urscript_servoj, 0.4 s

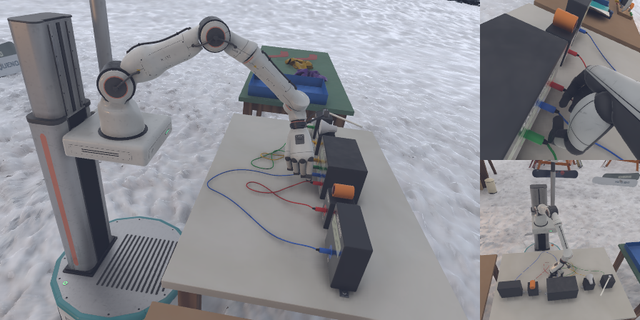R joints -19 56 75 -60 64 126, 768 106 38, 28 11 -95, -2 -99 -12, 10, tips 24 45 154, 25 89 156, 9 62 105, -14 58 92, -30 56 85. Torso joints 541. Base. Camera 567 -987 716, -6 86 -51, 99 12 8
servoj([-0.3296, 0.9780, 1.3058, -1.0481, 1.1253, 2.1921])
rq_move(237)
set_thumb([0.024, 0.045, 0.154])
set_index([0.025, 0.089, 0.156])
set_middle([0.009, 0.062, 0.105])
set_ring([-0.014, 0.058, 0.092])
set_little([-0.030, 0.056, 0.085])
set_torso([0.541])
set_base([0.000, 0.000, 0.0000])

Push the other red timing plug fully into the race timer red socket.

servoj([-0.3402, 0.8731, 1.4113, -1.0476, 1.1309, 2.1983])
rq_move(236)
set_thumb([0.024, 0.044, 0.154])
set_index([0.025, 0.090, 0.157])
set_middle([0.009, 0.062, 0.106])
set_ring([-0.014, 0.057, 0.093])
set_base([0.000, 0.000, 0.0001])
